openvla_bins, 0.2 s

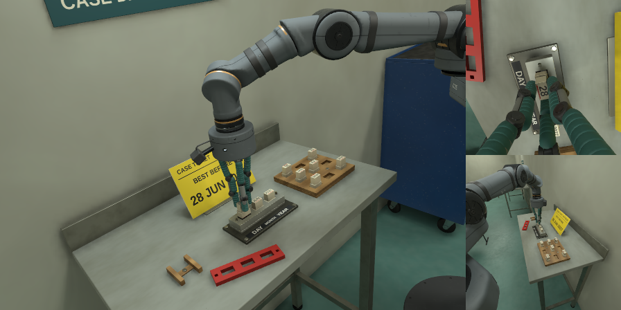R 25 115 816, 15 89 43, -93 -1 36, 18. Base. Camera 529, -15 -89 -43

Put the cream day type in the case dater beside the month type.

129 131 130 128 128 128 19 128 128 128
